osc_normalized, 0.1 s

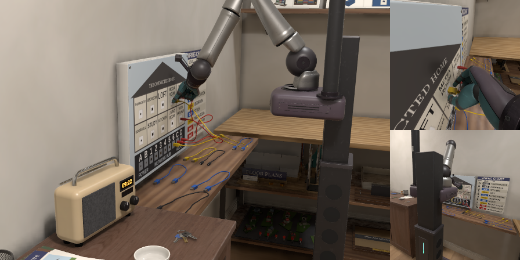R 559 38 306, 66 -3 -75, -1 -100 4, 13, tips 15 27 124, 15 67 125, 7 43 69, -10 41 63, -22 40 56. Base. Camera -117 1757 624, 32 -92 -24, -94 -33 1

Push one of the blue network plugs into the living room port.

[0.000, 0.000, 0.000, 0.000, 0.000, 0.000, 0.73, 0.000, 0.000, 0.000, 0.000, 0.000, 0.000, -0.006, -0.001, 0.010, 0.000, -0.007, 0.001, -0.001, 0.000, 0.009, -0.002, 0.000, 0.000]
